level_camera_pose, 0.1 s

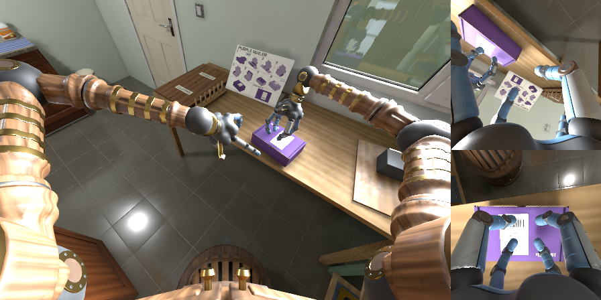R 267 624 594, -25 94 -23, 1 24 97, 62, tips 0 -41 179, 41 0 179, 0 41 179, -41 1 179. L 31 536 511, 38 75 55, -57 65 -49, 60, tips 0 40 179, 146 0 157, 0 -40 179, -146 0 157. Base. Head 0 52. Camera 1558, 0 79 61, 100 0 0
R567656398475594477501524597062t500500500i500500500m500500500r500500500 L508634378538575555443565451060t500500500i500500500m500500500r500500500 B500500500 E500500

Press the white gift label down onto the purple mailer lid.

R571656402475594477501524597062t500501500m501500500r501499500 Li499500501m500500499 E499500
